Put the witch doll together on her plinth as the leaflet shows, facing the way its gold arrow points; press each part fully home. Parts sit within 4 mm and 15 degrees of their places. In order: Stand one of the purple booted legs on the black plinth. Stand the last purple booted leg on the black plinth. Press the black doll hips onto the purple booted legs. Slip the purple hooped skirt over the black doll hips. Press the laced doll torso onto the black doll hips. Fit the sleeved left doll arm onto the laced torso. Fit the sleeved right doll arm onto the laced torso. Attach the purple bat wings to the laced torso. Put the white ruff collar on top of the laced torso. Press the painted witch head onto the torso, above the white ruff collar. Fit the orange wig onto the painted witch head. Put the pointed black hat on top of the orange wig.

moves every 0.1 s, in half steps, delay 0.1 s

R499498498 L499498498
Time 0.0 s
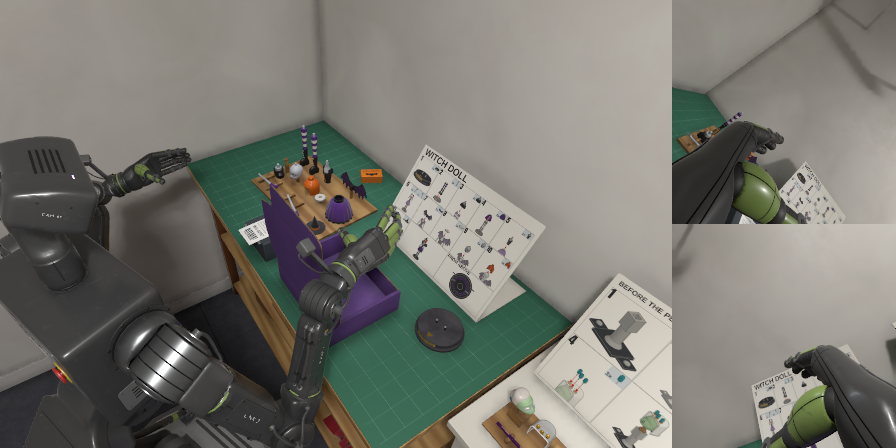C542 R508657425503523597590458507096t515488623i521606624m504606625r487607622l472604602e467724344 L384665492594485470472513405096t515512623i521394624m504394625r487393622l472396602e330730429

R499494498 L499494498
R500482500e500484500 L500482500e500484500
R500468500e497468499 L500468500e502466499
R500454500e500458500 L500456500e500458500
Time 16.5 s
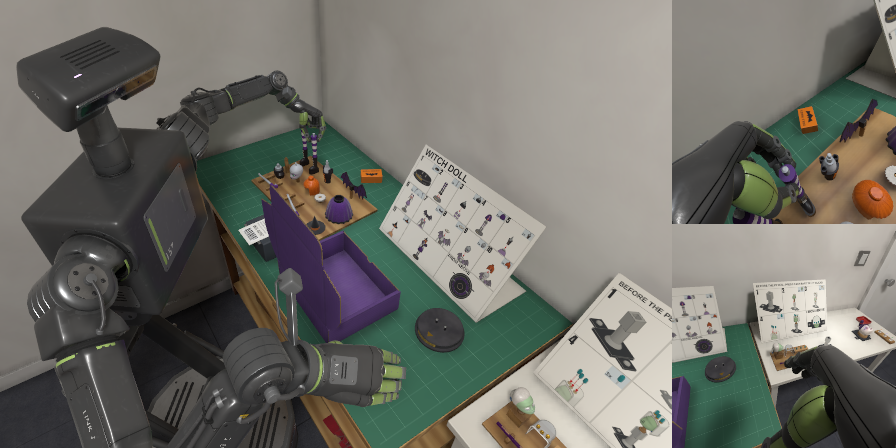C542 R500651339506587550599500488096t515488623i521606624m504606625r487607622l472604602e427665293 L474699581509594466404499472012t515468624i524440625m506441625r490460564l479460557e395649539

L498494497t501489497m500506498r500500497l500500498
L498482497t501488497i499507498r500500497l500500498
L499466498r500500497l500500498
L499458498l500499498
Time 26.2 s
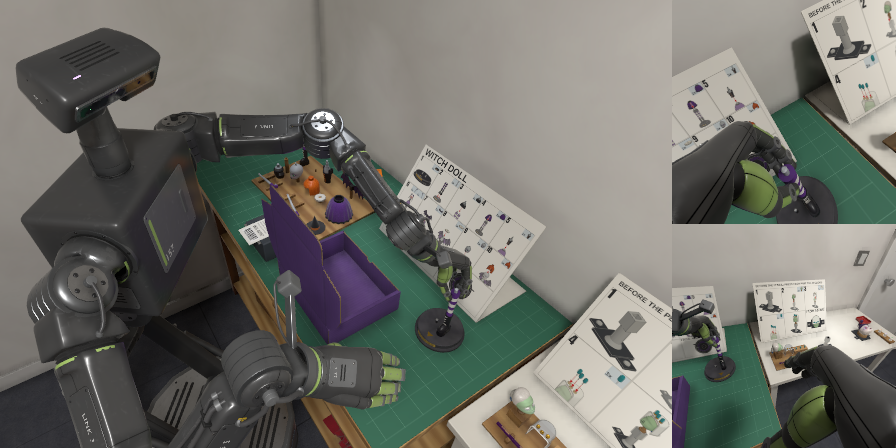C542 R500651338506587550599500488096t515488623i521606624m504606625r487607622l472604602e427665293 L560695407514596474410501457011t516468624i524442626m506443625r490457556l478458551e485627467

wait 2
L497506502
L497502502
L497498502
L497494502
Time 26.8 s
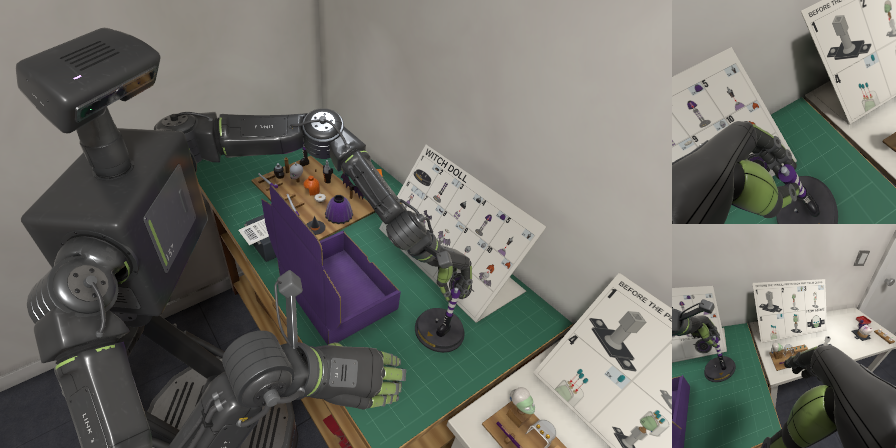C542 R500651338506586550599500488096t515488623i521606624m504606625r487607622l472604602e427665293 L560695407513596474410501457011t515468624i524442625m506443625r490457556l478458551e485627467

L497494502
Lt501489497i498507498m500504498
hold
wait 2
Lt501491498i499506498
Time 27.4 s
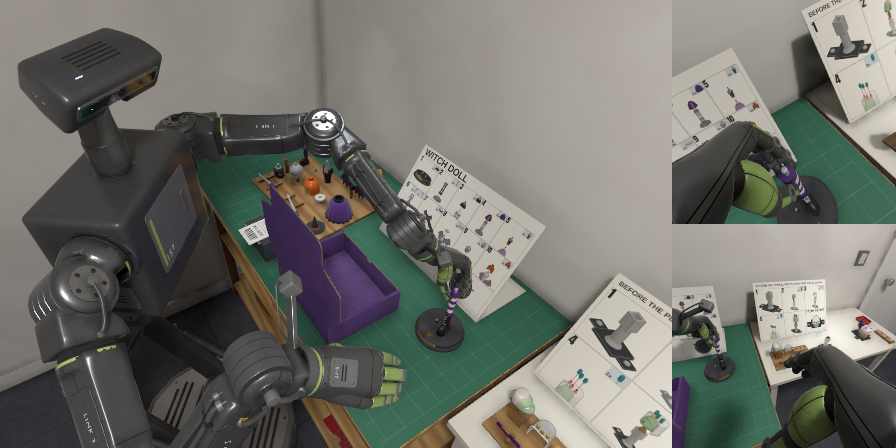C542 R500651338506586550599500488096t515488623i521606624m504606625r487607622l472604602e427665293 L560695407513596474410501457012t515469625i524441626m506443625r490457556l478458551e485627468

L497498504t500497499i500502499m500501499
Lt500501500i500499500m500499500
L497494504t500503500i500497500m500497500
L495474507t500505500i500495500m500495500
L491450517t500501500i500497500r500501502l500501501
L483444535t500507500i500492500m500491500r500502503l500500502
L472452552i500491500m500490500r500502506l501502505e490464556
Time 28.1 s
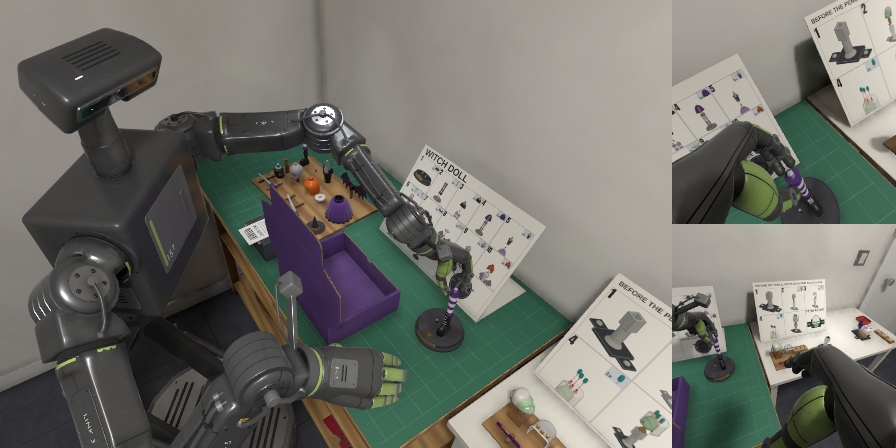C542 R501651338506586550599500488096t515488623i521606624m504606625r487607622l472604602e427665293 L559690409513596474410501457021t515473625i524436626m506438625r490458556l478458551e485624470

L461470574r500501504l500501503e483470576
L454488590498498501500m501496500l501503504e475480590
L451496596r500500502l501502503e468488594
L450498595e461490590
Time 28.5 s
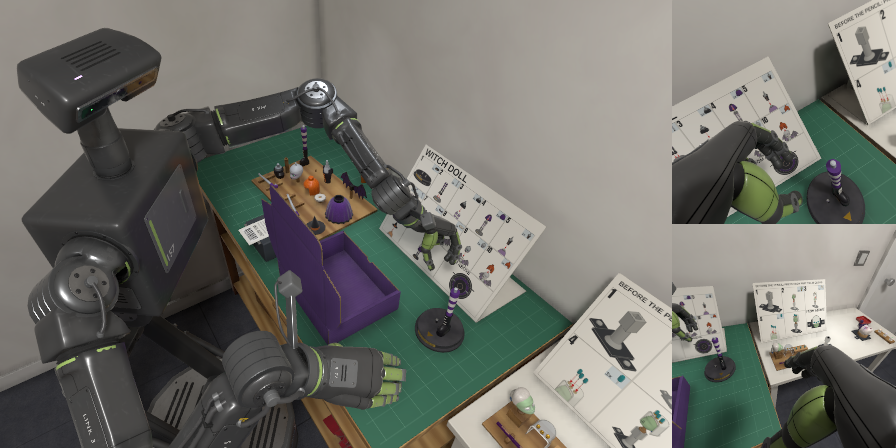C542 R500651338506586550599500488096t515488623i521606624m504606625r487607622l472604602e427665293 L552683423514595474410501457035t515478624i524428626m506428625r490460561l478460556e481617487

L452496594500498500500r500500502l500500502
L452496594r500500502
L450496595498498501500r500500502
L450496595r500500502l500499501
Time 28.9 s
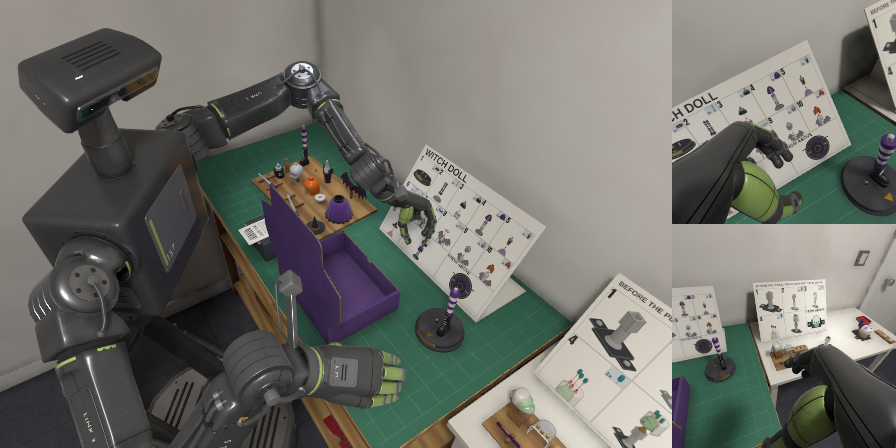C542 R500651338506586550599500488096t515488623i521606624m504606625r487607622l472604602e427665293 L541683444514595473410501456036t515479624i524427626m507428625r490460564l479462559e471616508

L452496594500498500500e433506572
L452496594500498500500e427506566
L452496594e419512564
L451498592498498501500
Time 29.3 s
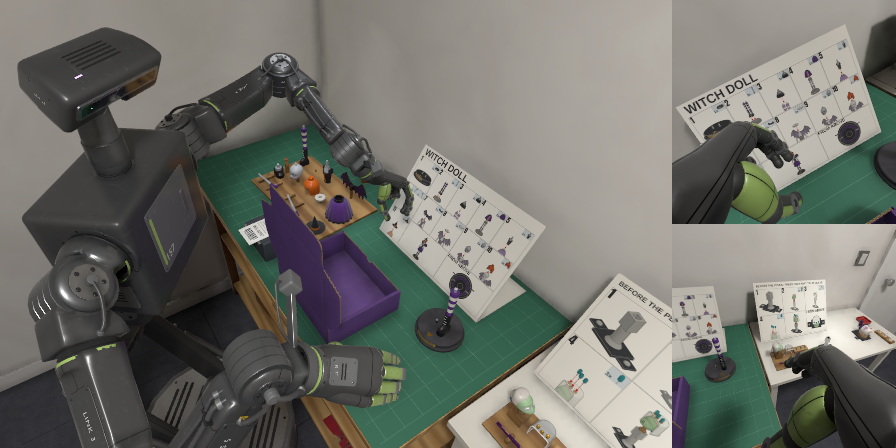C542 R500651339506587550599500488096t515488623i521606624m504606625r487607622l472604602e427665293 L530682465515595473411501454036t515479625i524427626m507428625r490460566l478461560e455617525

L451496592
L450496595500498500500
L450496595500498500500
L451494592
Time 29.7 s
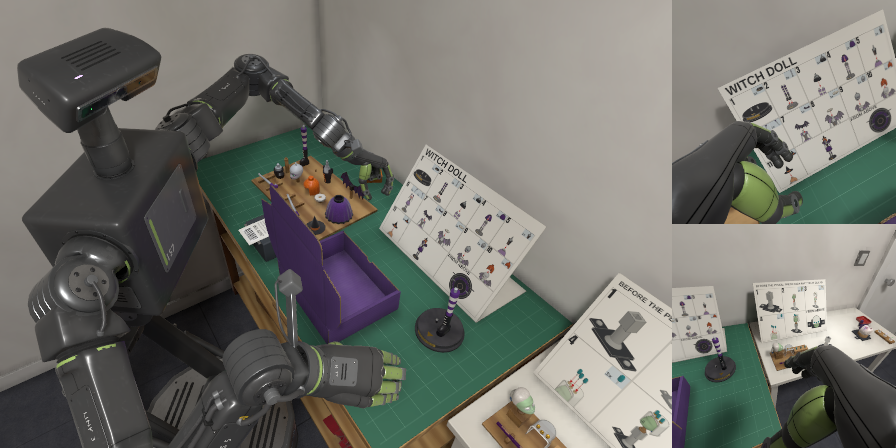C542 R500651339506587550599500488096t515488623i521606624m504606625r487607622l472604602e427665293 L518682488515595472412500453036t515479625i524427626m507428625r490460566l478461560e427626540

L451496592500498500500
L452496594
L452496594500498500500
L451496592e419540495
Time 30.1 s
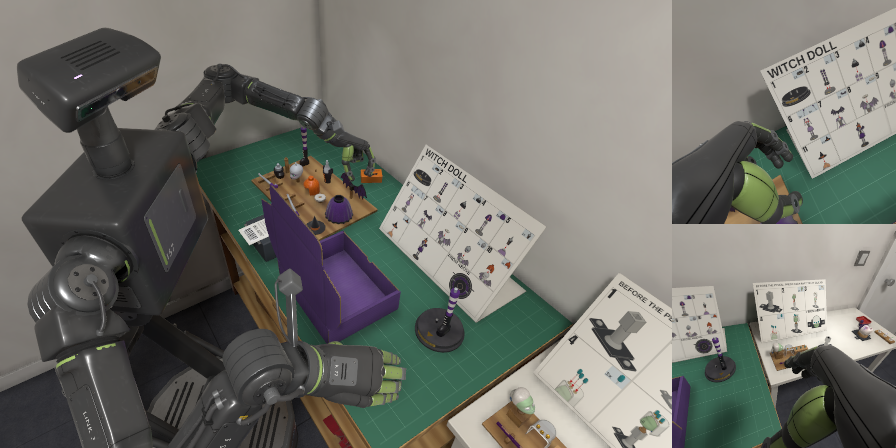C542 R500651339506587550599500488096t515488623i521606624m504606625r487607622l472604602e427665293 L509681506516595472412500452036t515479625i524427626m507428625r490460566l478461560e410632542

L451496592498498501500e422538491
L451496592e431530488
L451494592500498500500e442522487
L451494592e448522485
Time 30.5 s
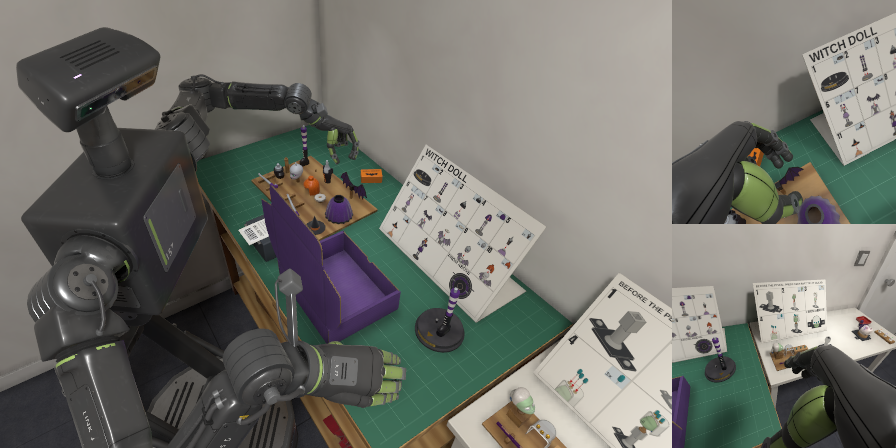C542 R500651339506587550599500488096t515488623i521606624m504606625r487607622l472604602e427665293 L498681527516594471413499451036t515479625i524427626m507428625r490460566l478461560e393640541

L451496589500498500500
L452494591
L451494592500498500500
L451496592500498500500e482512492
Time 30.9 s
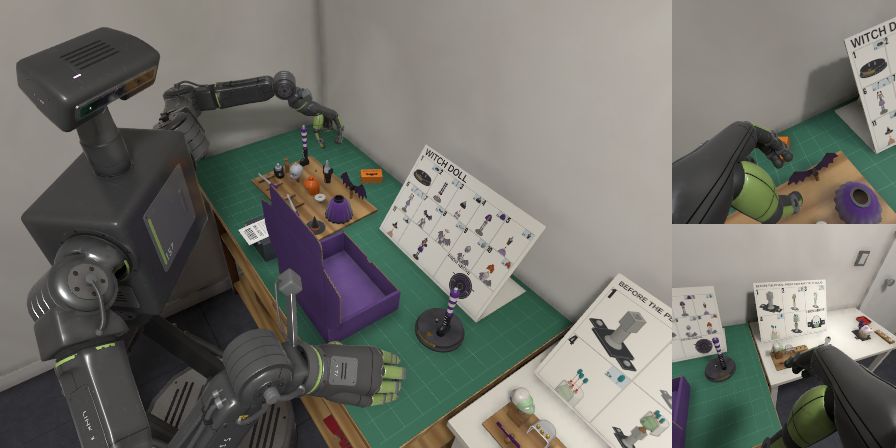C542 R500651339506587550599500488096t515488623i521606624m504606625r487607622l472604602e427665293 L487680547516594470414499449036t515479625i524427626m507428625r490460566l478461560e383644538

L451496592500498500500e489516492
L452494591500498500500
L451496589
L451496589500498500500
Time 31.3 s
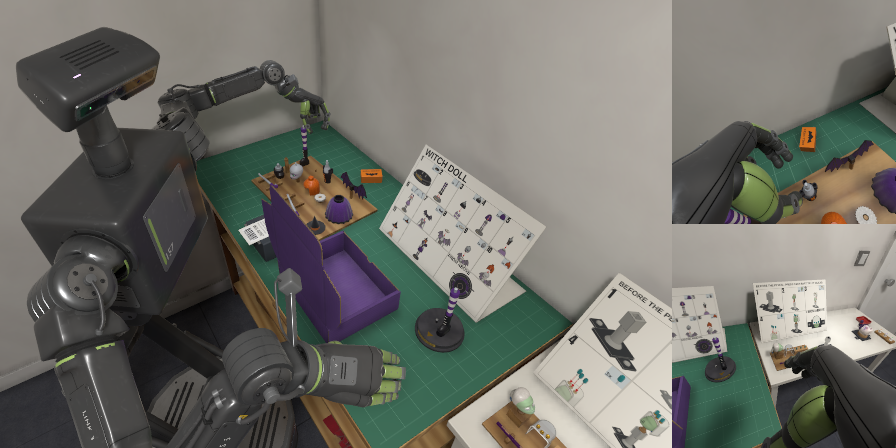C542 R500651339506587550599500488096t515488623i521606624m504606625r487607622l472604602e427665293 L477680568517594470415499448036t515479625i524427626m507428625r490460566l478461560e381646536

L452494591
L452496591500498500500
L456508582
L464520566
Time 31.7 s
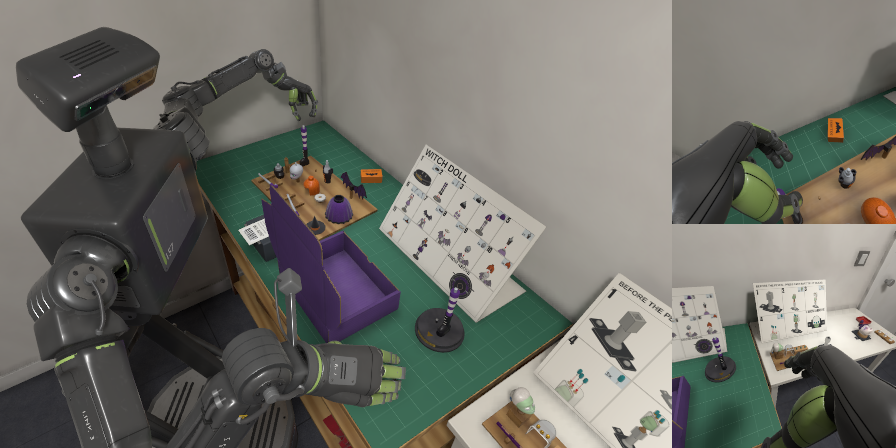C542 R500651339506587550599500488096t515488623i521606624m504606625r487607622l472604602e427665293 L466680588518593469415499447036t515479625i524427626m507428625r490460566l478461560e385644538

L480534534503498501500
L496542505
L500528496
hold
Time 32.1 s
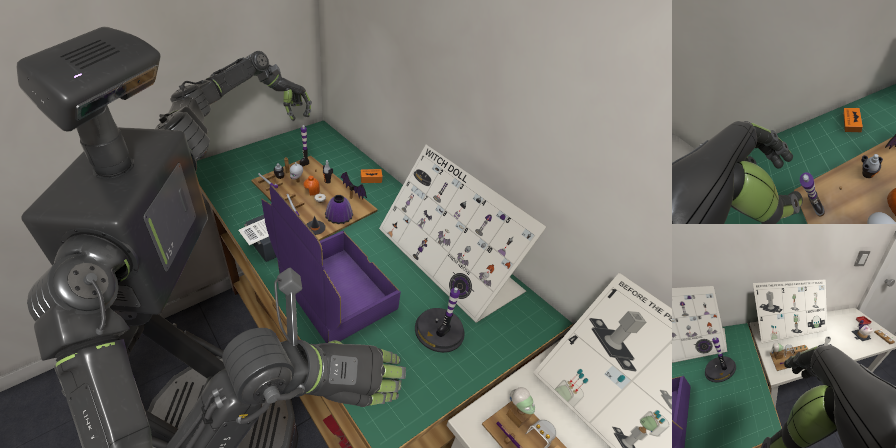C542 R500651339506587550599500488096t515488623i521606624m504606625r487607622l472604602e427665293 L462687597518594470416499447036t515479625i524427626m507428625r490460566l478461560e389645539

L499498498
hold
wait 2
L500496496
L501496493e499508498
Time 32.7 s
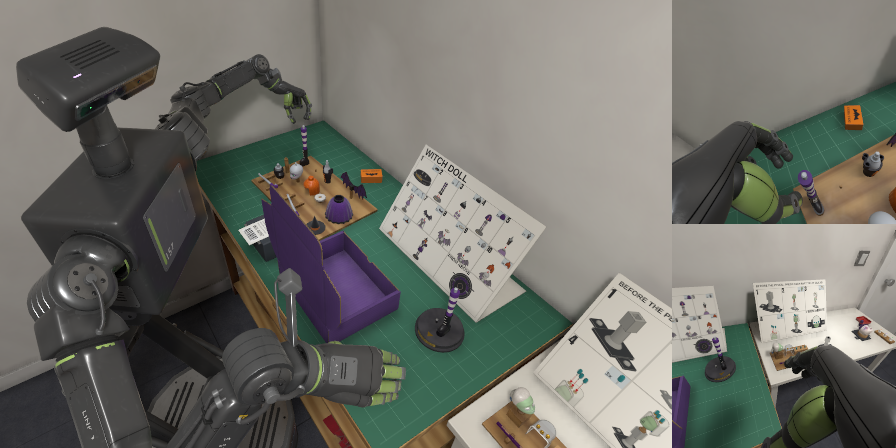C542 R500651339506587550599500488096t515488623i521606624m504606625r487607622l472604602e427665293 L462688597518594470416499446036t515479625i524427626m507428625r490460566l478461560e389645539

hold
hold
L503512494500498500500
L505526488500496500500
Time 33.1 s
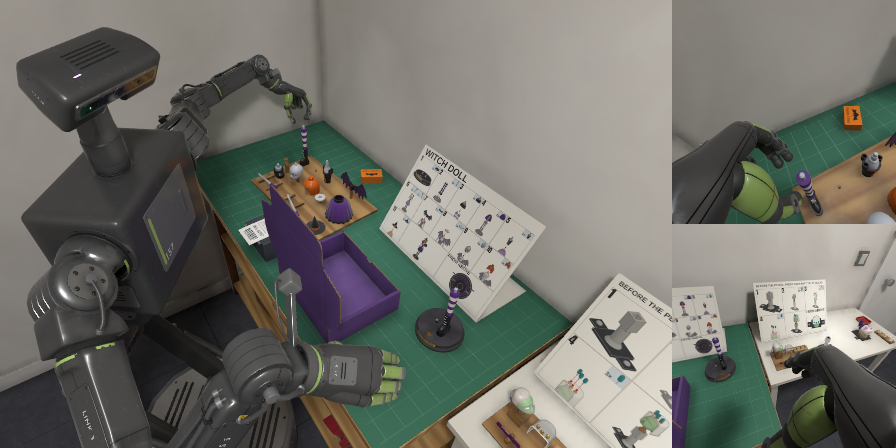C542 R500651339506587550599500488096t515488623i521606624m504606625r487607622l472604602e427665293 L462689596518594470416499446036t515479625i524427626m507428625r490460566l478461560e389646538

L507532487500496500500
L507530487500496500500
L508528489500496500500
L504524491
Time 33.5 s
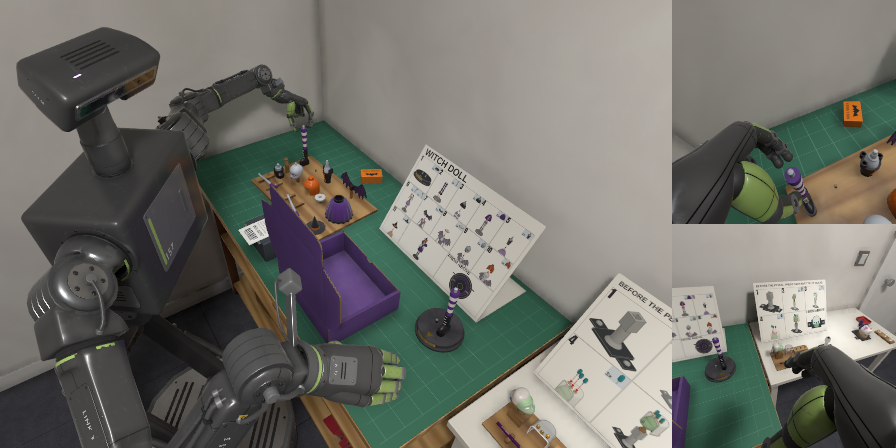C542 R500651339506587550599500488096t515488623i521606624m504606625r487607622l472604602e427665293 L464696594519594470418499443036t515479625i524427626m507428625r490460566l478461560e388649537

L503512494
hold
hold
Lt500494500i500506500m500505500
hold
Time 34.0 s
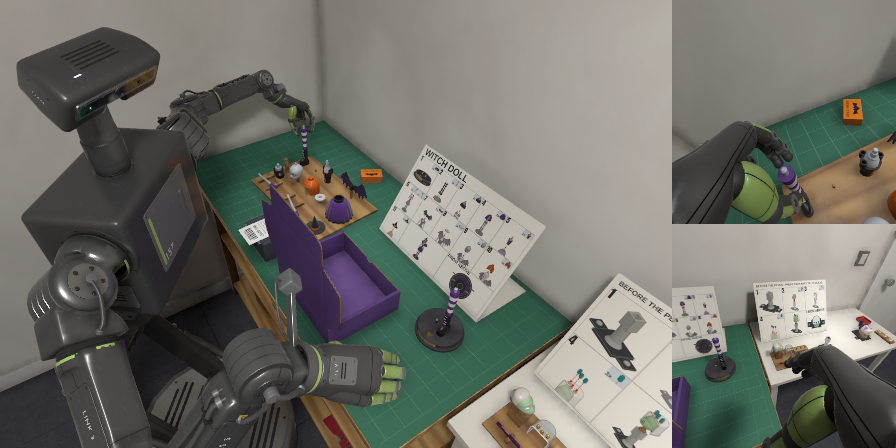C542 R500651339506587550599500488096t515488623i521606624m504606625r487607622l472604602e427665293 L465699593519594470418499443036t515479625i524427626m507428625r490460566l478461560e387650537

Lt500495500i500506500m500505500
Lt500495500i500506500m500505500
Lt500495500i500506500m500505500
Li500507500m500505500
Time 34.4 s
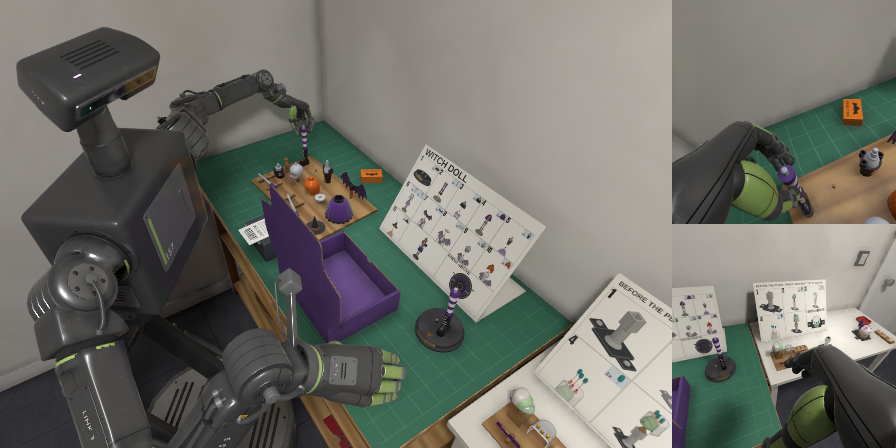C542 R500651339506587550599500488096t515488623i521606624m504606625r487607622l472604602e427665293 L465699593519594471418499443023t515472625i524435626m507434625r490460566l478461560e387650537

Lt500495500i500507500m500505500
Lt500498500i500507499m500505500
Lt500500499i499501499m500502500
Lt501492497i499504498m500502498r500500499l501500499
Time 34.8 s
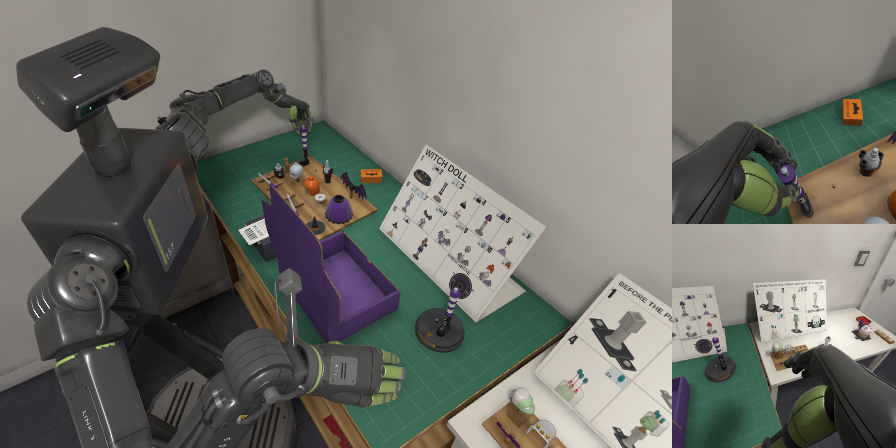C542 R500651339506587550599500488096t515488623i521606624m504606625r487607622l472604602e427665293 L465699593519594471418499443014t515469625i525442626m507440626r490460566l478461560e387650537

Lt502484496i498507498m499504498r500500497l501500497
Lt502480494i498510497m499507497
Lr500500497l501500497
Li498511496m500508496r500500497
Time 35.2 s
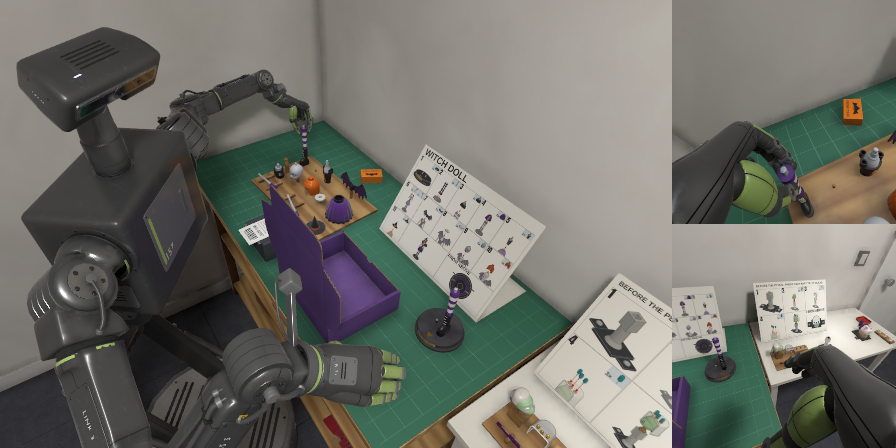C542 R500651339506587550599500488096t515488623i521606624m504606625r487607622l472604602e427665293 L465699593519594471418499443011t515467624i524442626m506440625r490460564l479461557e387650537

L498494497l500500498
L499482498r500500497l500500498
L499466498
L499458498r500499497l500499498
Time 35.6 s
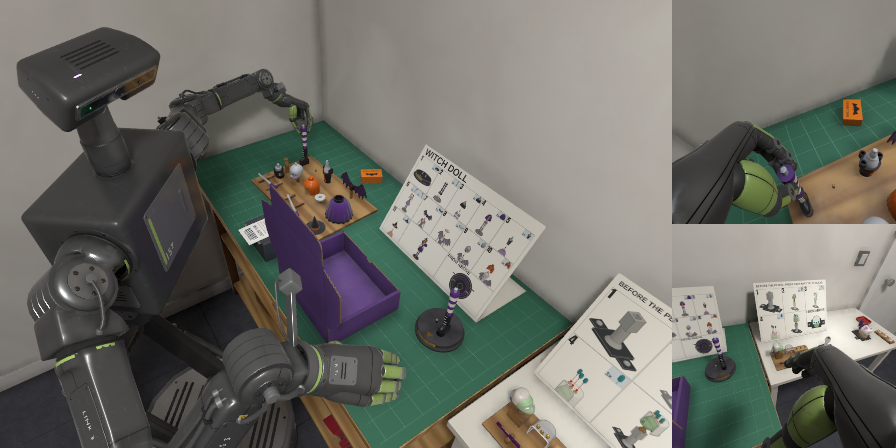C542 R500651339506587550599500488096t515488623i521606624m504606625r487607622l472604602e427665293 L465698593519594471418499443011t514467624i525442626m506440625r490460560l479461555e387650537

L499458498
L501472497
Lr500499498l500499498
hold
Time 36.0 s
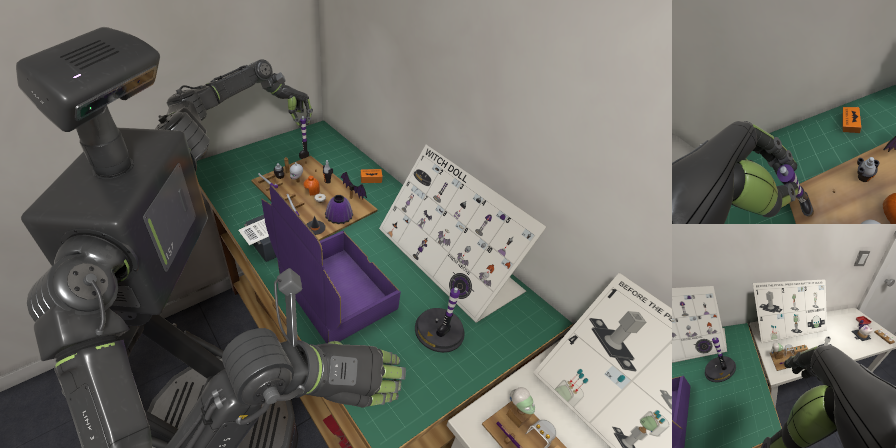C542 R500651339506587550599500488096t515488623i521606624m504606625r487607622l472604602e427665293 L465690593519594471418499443011t514467624i525442626m506440625r490459558l479460553e386647538

hold
L499466498r499498499l500499500
L500434496500498500500
L510414481
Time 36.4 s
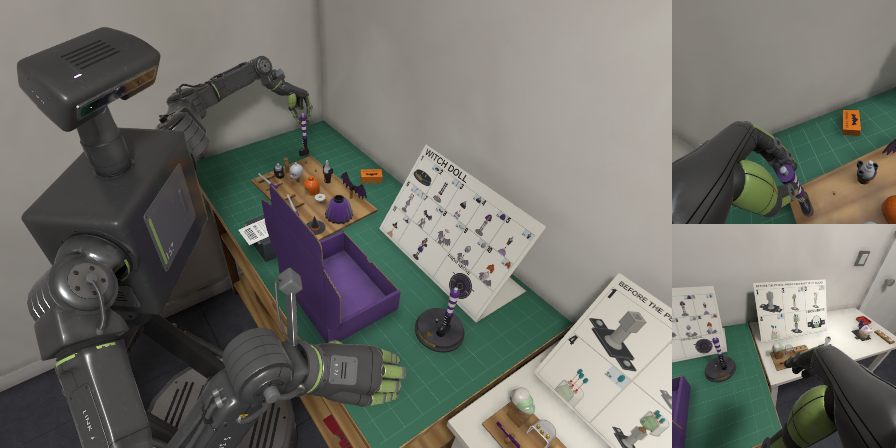C542 R500651339506587550599500488096t515488623i521606624m504606625r487607622l472604602e427665293 L465685593519594471418499443011t514467624i525442626m506440625r490458556l478458551e386646538

L523412464500498500500
L541434443e496488500
L556462423500498500500e497498499
L561484413e500500500
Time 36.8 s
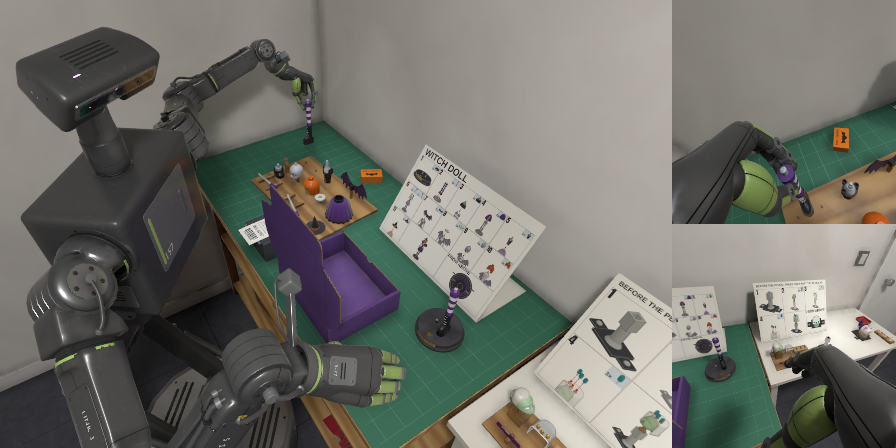C542 R500651339506587550599500488096t515488623i521606624m504606625r487607622l472604602e427665293 L473669582519594471419499441011t514467624i525442626m506440625r490457556l478458551e385642538

L564496409
L565498411500498500500
L564498409
L562496410
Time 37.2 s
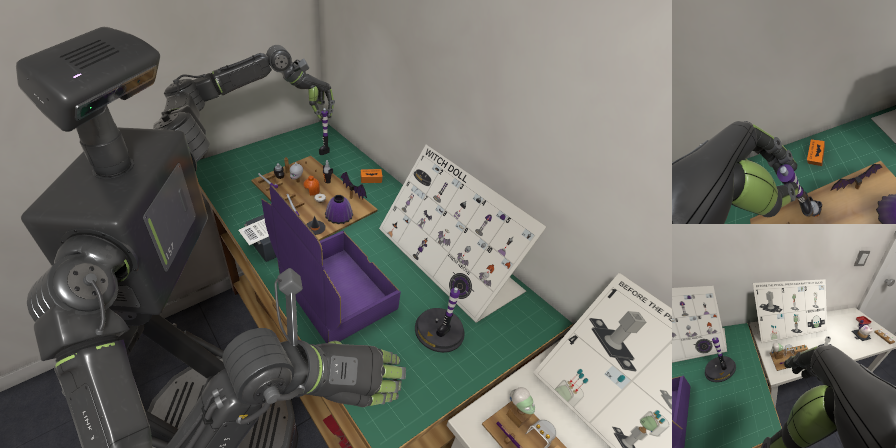C542 R500651339506587550599500488096t515488623i521606624m504606625r487607622l472604602e427665293 L486669565519594472420499440011t514467624i525442626m506440625r490457556l478458551e386640539

L562498410
L564496409502498499500e544488510
L562496410
L562496410
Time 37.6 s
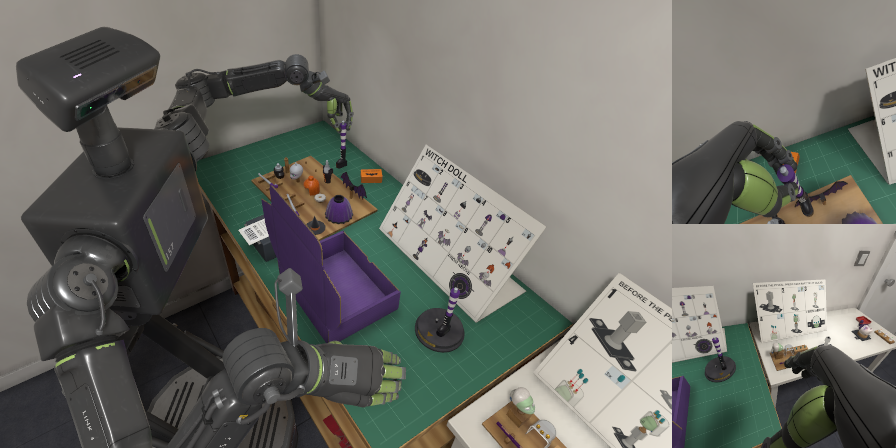C542 R500651339506587550599500488096t515488623i521606624m504606625r487607622l472604602e427665293 L500669545520594473420499440011t514467624i525442626m506440625r490457556l478458551e394637541

L562498410
L559498409499498498500
L556498407
L552496404500498500500
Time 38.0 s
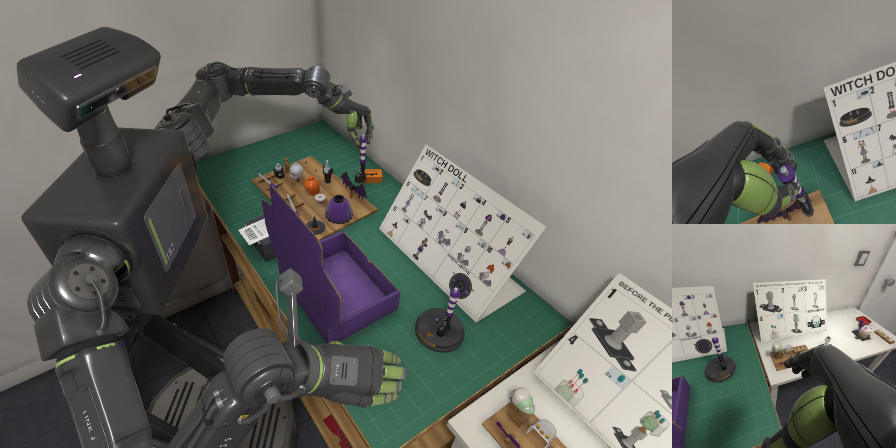C542 R501651339506587550599500488096t515488623i521606624m504606625r487607622l472604602e427665293 L514669525520594473421499439011t514467624i525442626m506440625r490457556l478458551e408631542

L549496404
L546496401500498500500
L543496400
L539496398e585472468
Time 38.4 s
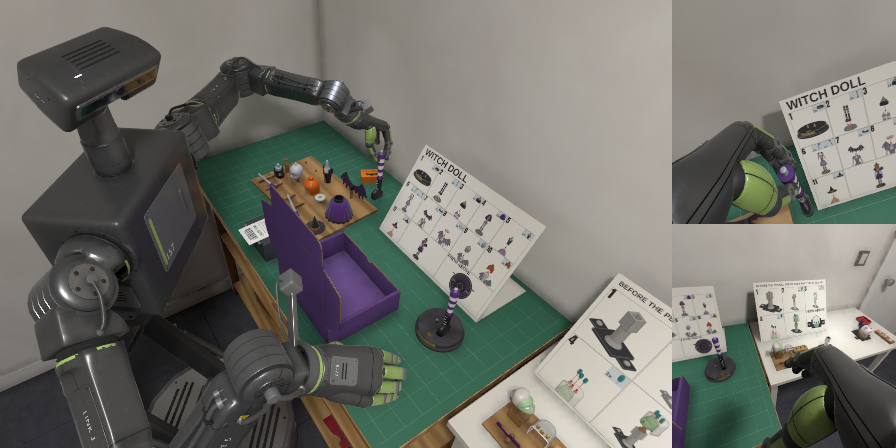C542 R501651339506587550599500488096t515488623i521606624m504606625r487607622l472604602e427665293 L526669504520594473422499438011t514467624i525442626m506440625r490457556l478458551e426626540

L534496396500498500500
L531494396
L528498395
L529498397
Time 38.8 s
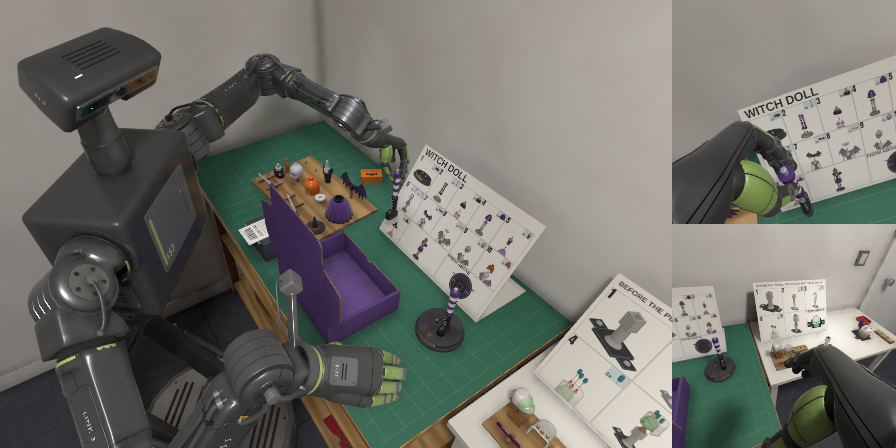C542 R501651339506587550599500488096t515488623i521606624m504606625r487607622l472604602e427665293 L534669481520594474422499437011t514467624i525442626m506440625r490457556l478458551e445620532

L531498396500498500500t504483494m499507497e581480432
L531498396e579482424
L529496397e571486421
L526496396e567492415
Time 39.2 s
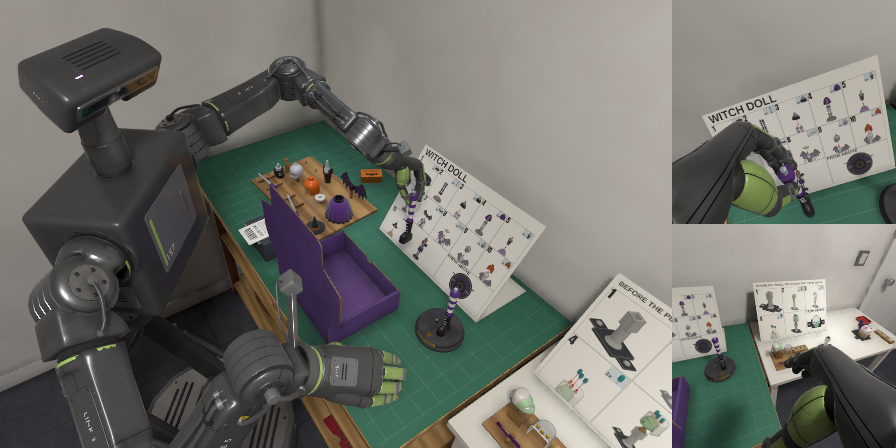C542 R501651339506587550599500488096t515488623i521606624m504606625r487607622l472604602e427665293 L541669458520595474423499436011t515467624i525442626m506440625r490457556l478458551e463617517

L527496398500498500500e559492412
L529498397
L529498397
L530498398501498497500
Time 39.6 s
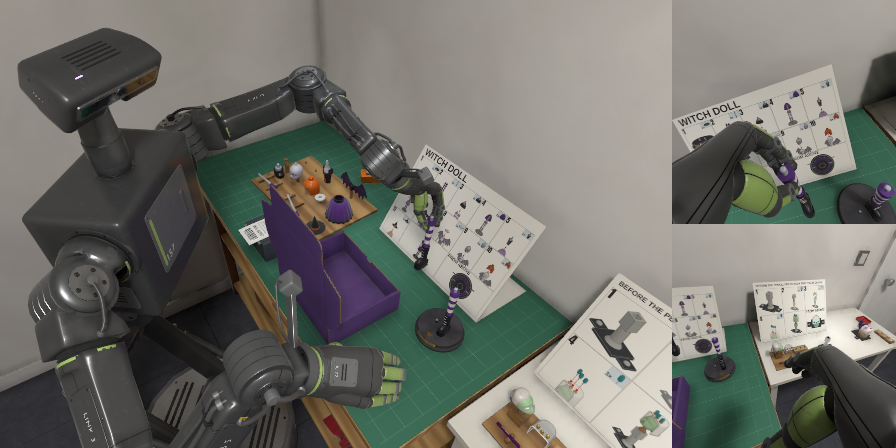C542 R500651338506587550599500488096t515488623i521606624m504606625r487607622l472604602e427665293 L548669435520595475424499436011t515467624i525442626m506441625r490457556l478458551e476615498

L528502399e533504395
L523522414500498500500t502483495i497511496
L517544436
L508564466
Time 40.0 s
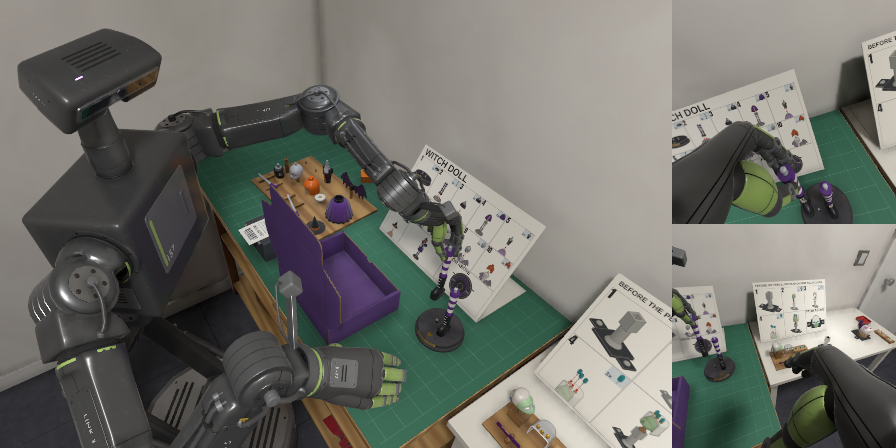C542 R500651338506587550599500488096t515488623i521606624m504606625r487607622l472604602e427665293 L555672414520595476425499434011t515467624i524442626m506441625r490457556l478458551e484617476

L501570493
L498564505
L497550506e503522489
L497526502e503512489
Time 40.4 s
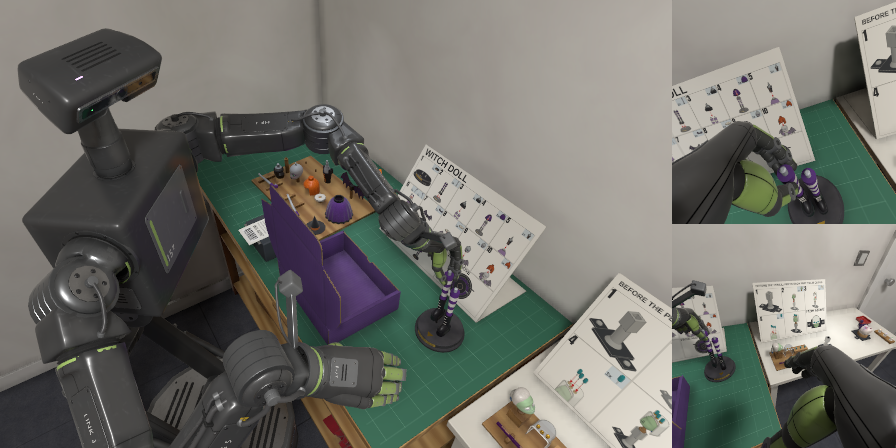C542 R501651338506587550599500488096t515488623i521606624m504606625r487607622l472604602e427665293 L556687411520595475425499434011t515467624i524442626m505441625r490457556l478458551e485626470

Le500504496
L497498502
hold
hold
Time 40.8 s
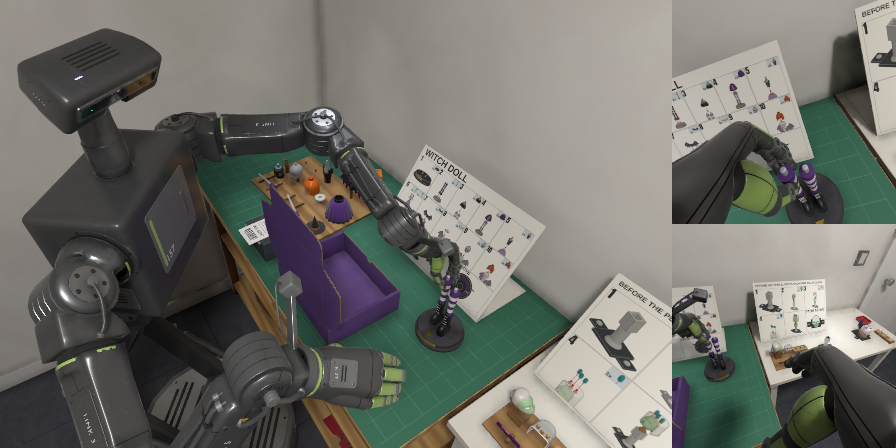C542 R500651338506586550599500488096t515488623i521606624m504606625r487607622l472604602e427665293 L555689411521595475424499434011t515467624i524442626m505441625r490457556l478458551e485627470

hold
L498498505
L498498508
hold
hold
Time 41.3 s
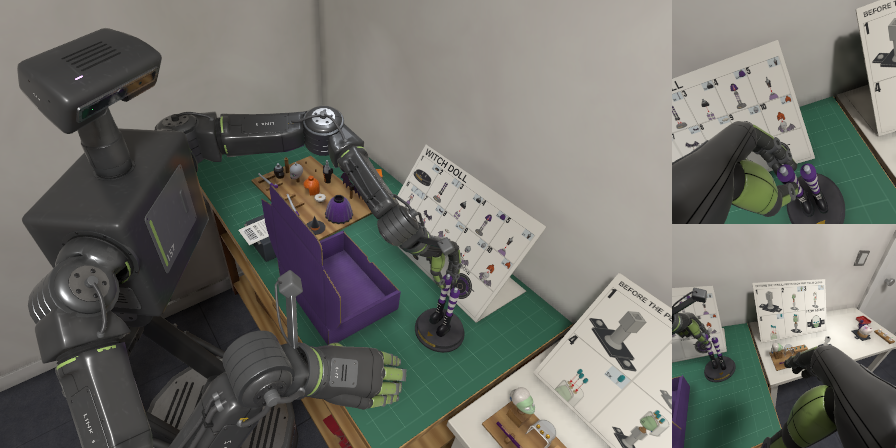C542 R500651338506586550599500488096t515488623i521606624m504606625r487607622l472604602e427665293 L556689412521595475424499434011t515467624i524442626m505441625r490457556l478458551e485627470

hold
L498504501
L498512501
L497516504500502500500
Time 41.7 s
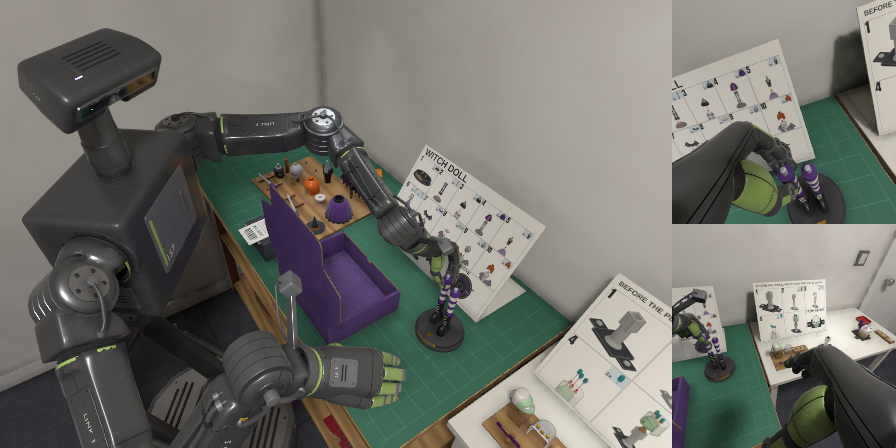C542 R500651338506586550599500488096t515488623i521606624m504606625r487607622l472604602e427665293 L555690412521595475424499434011t515467624i524442626m505441625r490457556l478458551e485627470

L497514504t501483494m501506498
hold
hold
hold
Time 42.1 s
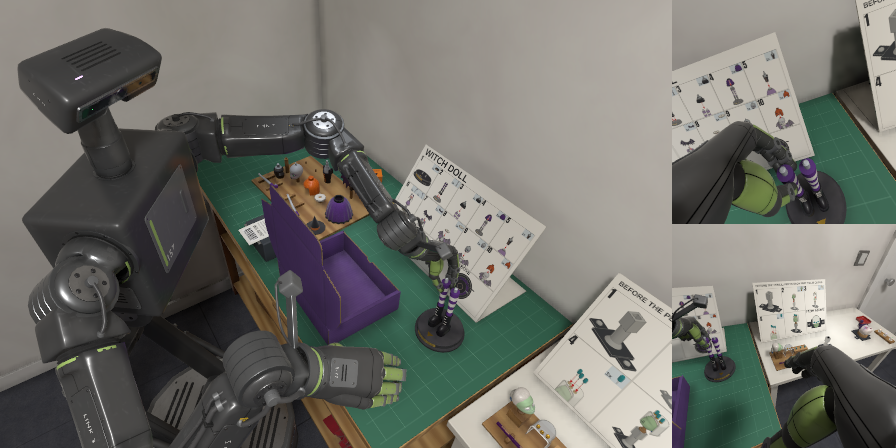C542 R500651338506586550599500488096t515488623i521606624m504606625r487607622l472604602e427665293 L555693412520595475424499435011t513467624i524442626m507440625r490457556l478458551e485629470

hold
L498498501
hold
Lt504483495i497511496
